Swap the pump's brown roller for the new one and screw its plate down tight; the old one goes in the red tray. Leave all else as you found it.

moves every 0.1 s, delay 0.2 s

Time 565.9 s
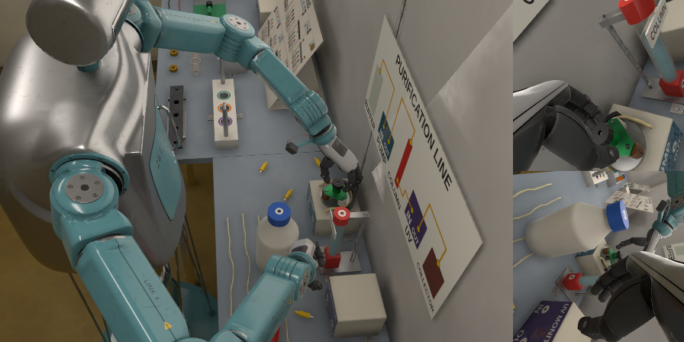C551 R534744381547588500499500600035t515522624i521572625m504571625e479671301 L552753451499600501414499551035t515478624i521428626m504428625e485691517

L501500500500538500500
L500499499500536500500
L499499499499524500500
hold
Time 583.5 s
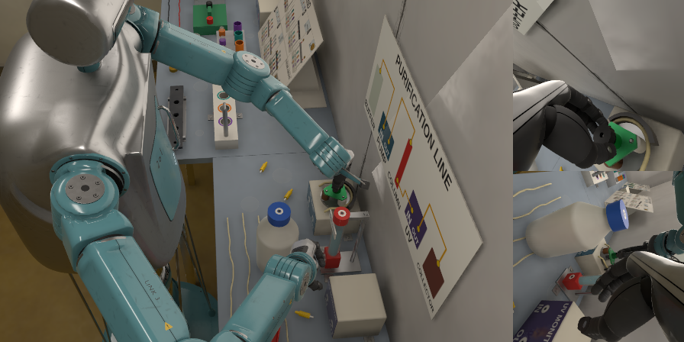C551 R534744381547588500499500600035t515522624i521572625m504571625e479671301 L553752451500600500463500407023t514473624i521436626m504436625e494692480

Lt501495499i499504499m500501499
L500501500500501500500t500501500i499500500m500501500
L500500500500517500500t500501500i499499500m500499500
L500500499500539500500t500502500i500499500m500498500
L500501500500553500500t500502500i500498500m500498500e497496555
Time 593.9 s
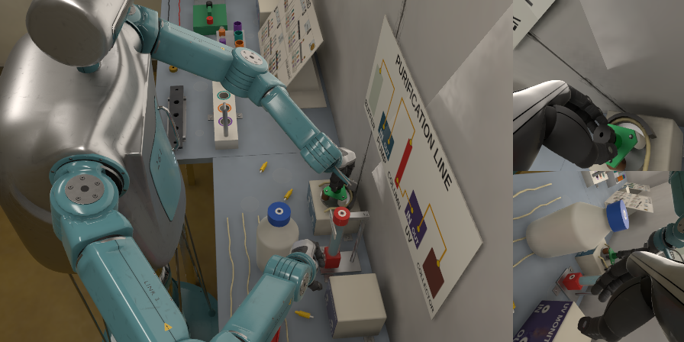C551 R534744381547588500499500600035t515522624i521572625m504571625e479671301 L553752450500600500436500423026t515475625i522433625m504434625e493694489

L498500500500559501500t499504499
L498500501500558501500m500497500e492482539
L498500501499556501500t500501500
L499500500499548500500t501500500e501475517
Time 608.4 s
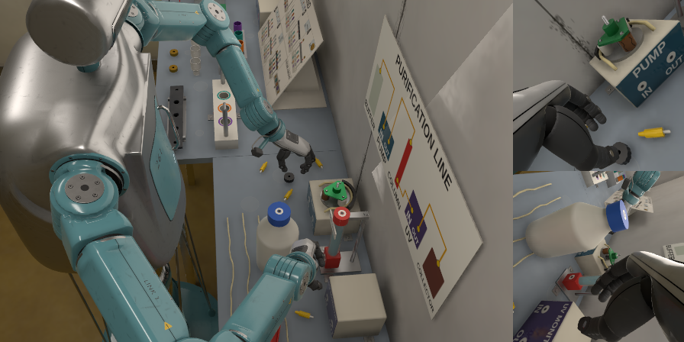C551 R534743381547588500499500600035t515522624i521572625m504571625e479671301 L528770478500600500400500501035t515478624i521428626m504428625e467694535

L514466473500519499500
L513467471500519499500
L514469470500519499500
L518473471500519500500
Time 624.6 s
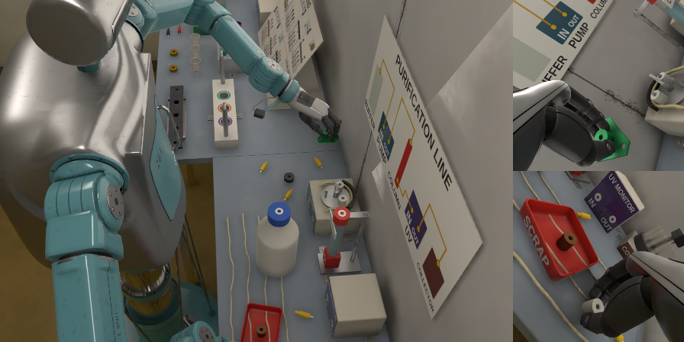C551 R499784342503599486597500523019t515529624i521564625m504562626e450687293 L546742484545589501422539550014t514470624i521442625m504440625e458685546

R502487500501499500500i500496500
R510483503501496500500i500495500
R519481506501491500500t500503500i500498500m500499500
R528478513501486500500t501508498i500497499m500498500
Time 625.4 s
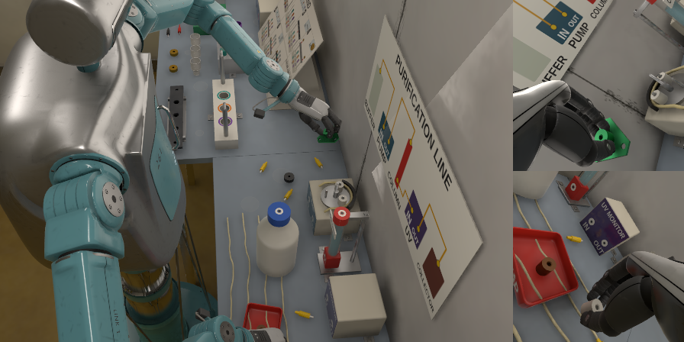C551 R510772347506599489591499541015t515530624i521559626m504561626e454681292 L546742484545589501422539550014t514470624i521442625m504440625e458685546

R524472537500480499500
R521472541500481499500e528501511
R517472545501481499500e531500514
R514474548501481499500
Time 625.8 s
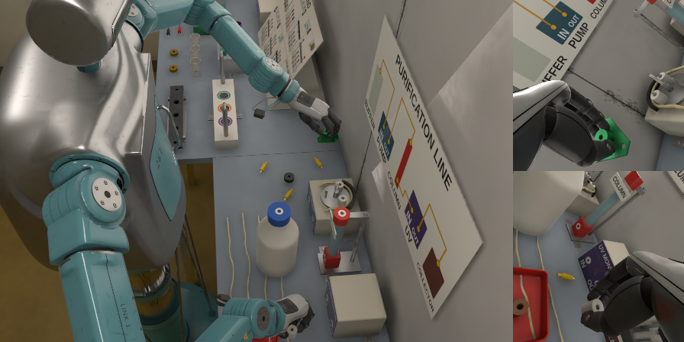C551 R520762359509599492578498562014t515530624i521559625m504560625e462681295 L546742484545589501422539550014t514470624i521442625m504440625e458685546

R511475549500481499500
R509478550499482499500
R508479552500483499500
R506482553500483499500
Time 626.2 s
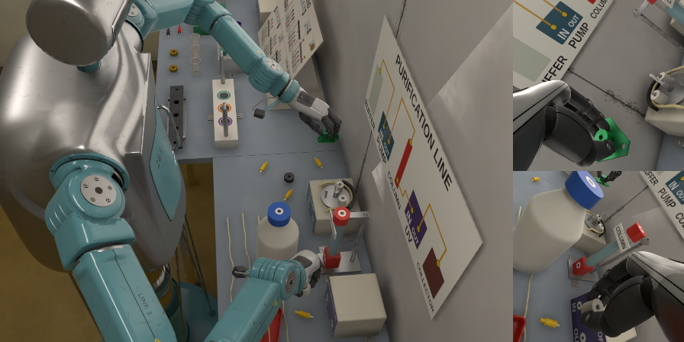C551 R528749380513599496555496583014t515530624i522559625m504560625e475682301 L546742484545589501422539550014t514470624i521442625m504440625e458685546

R505485554499483499500
R505489555499483499500
R506492556499483500500e534498544
R507497556499483500500 Lt502493499
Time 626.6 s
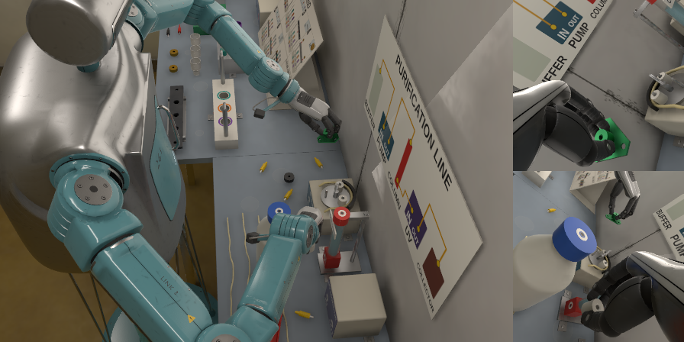C551 R530742403515599498533497594014t515530624i522559625m504560625e490683315 L546742484545589501422539550014t514470624i521442625m504440625e458685546

R509501555499482500500
R512508553500481500500
R516513550500481500500t501510498i499493498m501496499
R520519546499481500500t501512497
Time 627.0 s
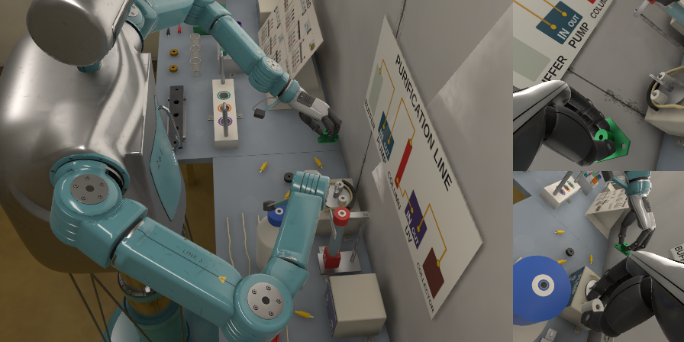C551 R533740426515599500508499600014t515530624i522559625m504560625e503683335 L546742484545589501422539550014t515470624i521442625m504440625e458685546

R522523540499481500500
R521525529500484500500
R517522517500489499500i499492497
R510514507500494499500
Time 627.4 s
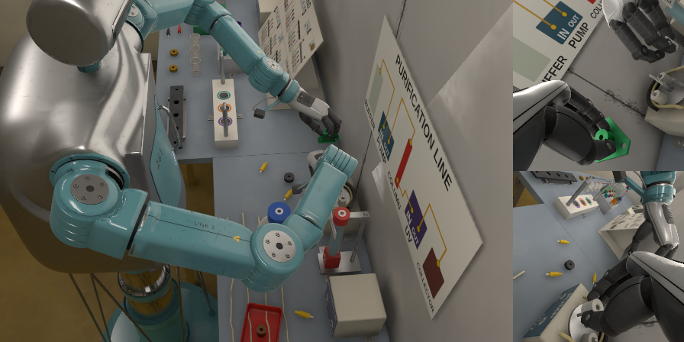C551 R541747446513599503480500598014t515530624i521558625m504561625e507687361 L546742484545589501422539550014t515470624i521442625m504440625e458685546

hold
hold
hold
hold
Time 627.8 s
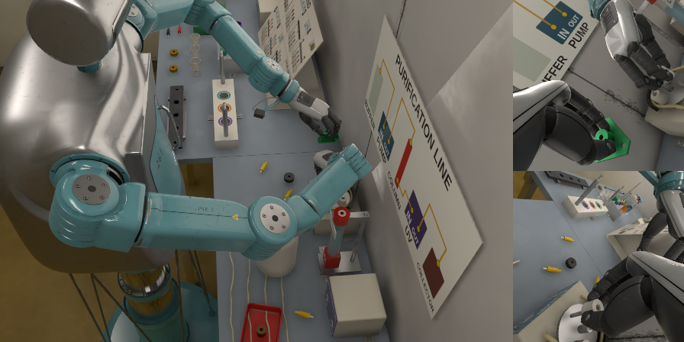C551 R545753451513599505469499595014t515530624i521558625m504561625e505690374 L546742484545589501422539550014t515470624i521442625m504440625e458685546

R501500500500501499500
R500501499501501498500
R499502497502501496500
R499504497
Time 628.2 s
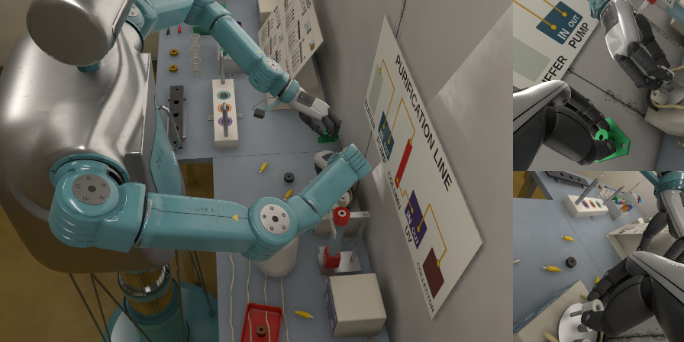C551 R545754451513599504470500595014t515530624i521558625m504561625e505690373 L546742484545589501422539550014t515470624i521442625m504440625e458685546

R499505499
R500506500
R500506500
R500506500
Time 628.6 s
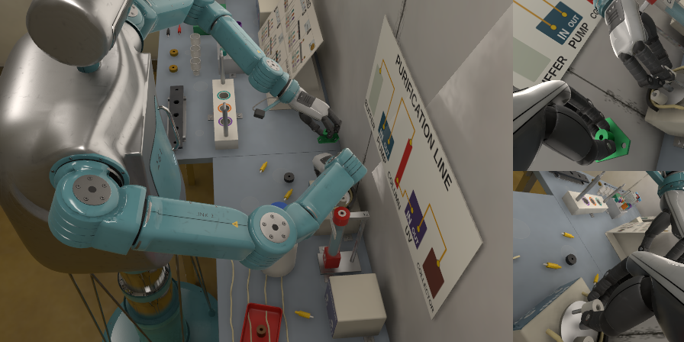C551 R545755450517598506471499596014t515530624i521558625m504561625e505691370 L546742484545589501422539550014t515470624i521442625m504440625e458685546

R500506500 Lt500493498i500504499
R501506500
R500506500
R500506500i500493498m500495498
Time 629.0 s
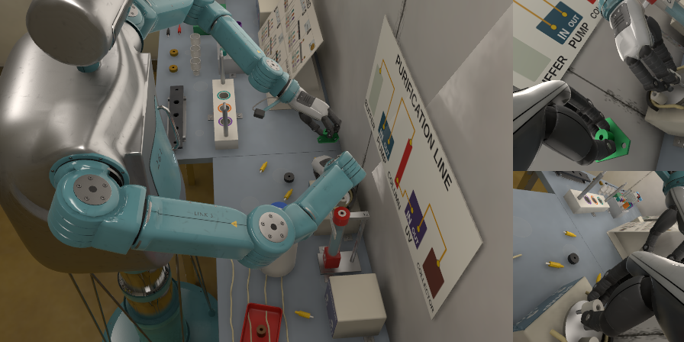C551 R545757450517598506471499596014t515530624i521558625m504561625e504692371 L546742484545589501422539550014t515470624i521442625m504440625e458685546

R500507500
R501506500
R500506500
R500506500
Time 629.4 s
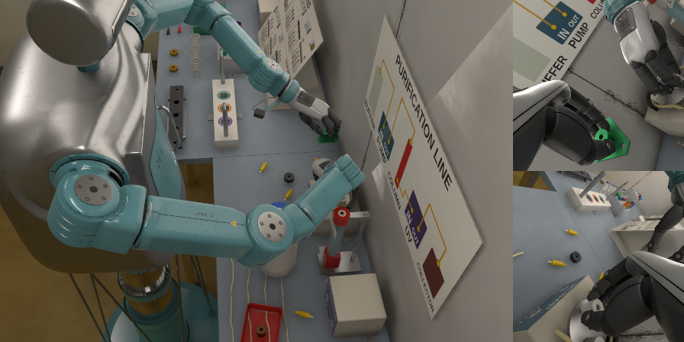C551 R545760450517598506471499596014t515530624i521558625m504561625e503694372 L546742484545589501422539550014t515469624i521442625m504439625e458685546

R500506500
hold
hold
Rt501511497i499494498m500496498
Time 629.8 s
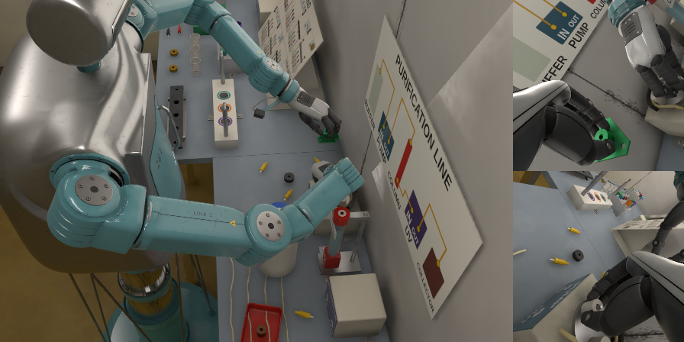C551 R545762450517598506471499596014t515530624i521558625m504560625e502695374 L546742484545589501422539550014t515469624i521442625m504439625e458685546

Rt500505499i500497499m500498499
Rt500499500i500501500m500501500
Rt500499500
Rt500499500i500502500m500502500
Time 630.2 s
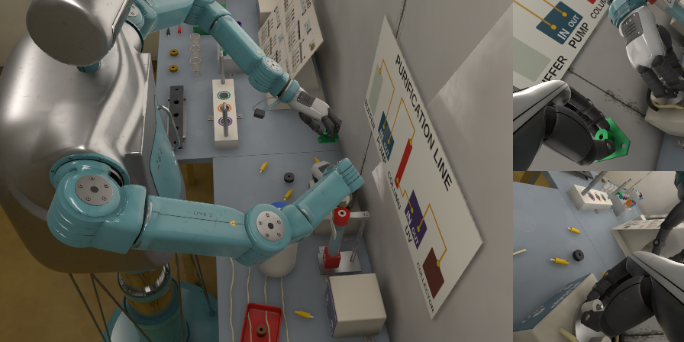C551 R545762450517598506471499596015t515530624i521558625m504560625e502695374 L546742484545589501422539550014t515469624i521442625m504439625e458685546

Rt500498500i500502500m500503500
R500500500t500496500i500504500m500504500
Rt500491500i500512500m500509500
Rt500494500
Rt500497500
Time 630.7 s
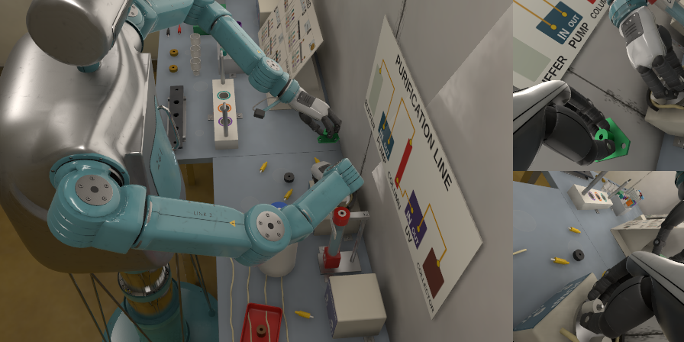C551 R545763450517598506471499596019t515527625i521561626m504563625e502695374 L546742484545589501422539550014t515469624i521442625m504439625e458685546

hold
hold
hold
hold
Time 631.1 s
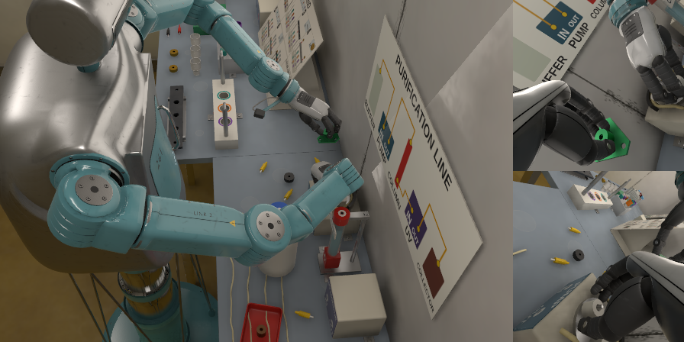C551 R545763450517598506471499596035t515521625i521572626m504571625e502695374 L546742484545589501422539550014t515469624i521442625m504439625e458685546

hold
R500490500
R500477500
R496471494500501499500e509485475 L501499493500501502500
R488475484500503497500e509486460 L503499484501503506500
R480479470501505496500e504488444 L506499471501505510500
R475481459502508497500e498489435 L508499461501506514500
